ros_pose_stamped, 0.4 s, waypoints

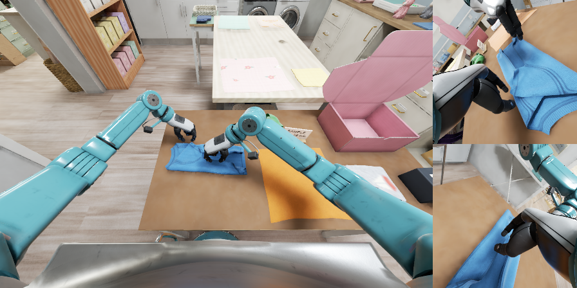R 411 3 877, 0 0 -100, 0 100 0, 13, tips 15 27 125, 15 66 125, 6 44 74. L 533 128 847, 0 0 -100, 0 100 0, 13, tips 15 -27 124, 15 -66 125, 6 -44 74. Base. Head 0 54. Camera 137 0 1364, 58 0 -81, 0 -100 0
right_pose: {position: {x: 0.4107, y: 0.0027, z: 0.8765}, orientation: {x: -0.001, y: -1.000, z: 0.000, w: 0.001}}
right_gripper: {position: 0.0127}
right_thumb: {thumb_x: 0.0151, thumb_y: 0.0273, thumb_z: 0.1247}
right_index: {index_x: 0.0153, index_y: 0.0663, index_z: 0.1252}
right_middle: {middle_x: 0.0065, middle_y: 0.0437, middle_z: 0.0743}
left_pose: {position: {x: 0.5333, y: 0.1284, z: 0.8473}, orientation: {x: -0.002, y: 1.000, z: 0.001, w: 0.001}}
left_gripper: {position: 0.0133}
left_thumb: {thumb_x: 0.0149, thumb_y: -0.0268, thumb_z: 0.1244}
left_index: {index_x: 0.0152, index_y: -0.0662, index_z: 0.1250}
left_middle: {middle_x: 0.0063, middle_y: -0.0439, middle_z: 0.0743}
base: {forward: 0.0000, left: 0.0000, turn_left: 0.000}
head: {pan: -0.001, tilt: 0.949}

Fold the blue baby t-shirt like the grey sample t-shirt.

right_pose: {position: {x: 0.4107, y: 0.0260, z: 0.8719}, orientation: {x: -0.001, y: -1.000, z: -0.001, w: 0.000}}
right_thumb: {thumb_x: 0.0149, thumb_y: 0.0270, thumb_z: 0.1247}
right_index: {index_x: 0.0146, index_y: 0.0666, index_z: 0.1258}
right_middle: {middle_x: 0.0064, middle_y: 0.0438, middle_z: 0.0745}
left_pose: {position: {x: 0.5333, y: 0.1604, z: 0.8636}, orientation: {x: -0.002, y: 1.000, z: 0.001, w: 0.001}}
left_thumb: {thumb_x: 0.0149, thumb_y: -0.0262, thumb_z: 0.1244}
left_index: {index_x: 0.0151, index_y: -0.0661, index_z: 0.1250}
left_middle: {middle_x: 0.0061, middle_y: -0.0436, middle_z: 0.0738}
base: {forward: -0.0001, left: -0.0001, turn_left: 0.000}
